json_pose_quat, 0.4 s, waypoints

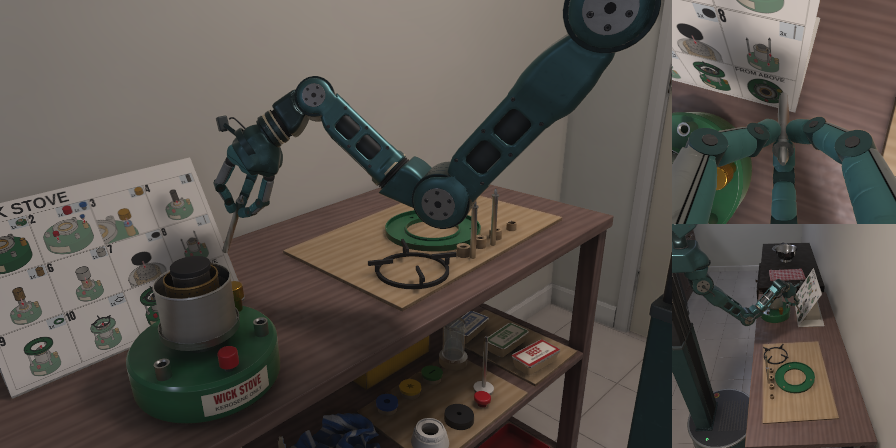R 575 293 204, 40 19 -89, -22 -93 -30, 6, tips 0 -12 152, 9 5 152, -10 6 152. Base. Camera -282 750 557, 72 -57 -39, -64 -77 -6
{"arm": {"position": [0.575, 0.293, 0.204], "rotation": [0.129, -0.963, 0.139, -0.190], "gripper": 0.006, "thumb": [0.000, -0.012, 0.152], "index": [0.009, 0.005, 0.152], "middle": [-0.010, 0.006, 0.152]}, "base": [0.000, 0.000, 0.000]}

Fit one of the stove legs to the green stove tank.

{"arm": {"position": [0.531, 0.435, 0.225], "rotation": [0.014, -0.999, 0.019, -0.028], "gripper": 0.000, "thumb": [0.000, -0.001, 0.146], "index": [-0.005, -0.003, 0.143], "middle": [0.004, -0.003, 0.143]}}
